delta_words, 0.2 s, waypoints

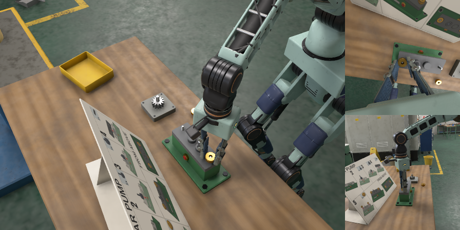R 95 735 513, -1 100 0, -86 -1 51, 27. Camera 840, -1 75 67, 100 1 0

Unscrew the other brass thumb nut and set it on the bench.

R left 1 down 2 ccw 28 close 27
